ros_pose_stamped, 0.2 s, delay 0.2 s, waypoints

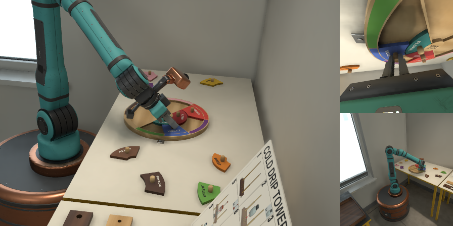R 607 -16 36, 45 49 -75, -74 67 0, 13. Base. Camera 1132 -1115 687, -39 80 -45, 88 46 6
pose: {position: {x: 0.6074, y: -0.0157, z: 0.0358}, orientation: {x: -0.377, y: 0.855, z: 0.144, w: 0.325}}
gripper: {position: 0.0126}
base: {forward: 0.0000, left: 0.0000, turn_left: 0.000}

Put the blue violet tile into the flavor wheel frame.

pose: {position: {x: 0.6076, y: -0.0157, z: 0.0351}, orientation: {x: -0.377, y: 0.856, z: 0.144, w: 0.325}}
gripper: {position: 0.0336}
base: {forward: 0.0000, left: -0.0001, turn_left: 0.000}
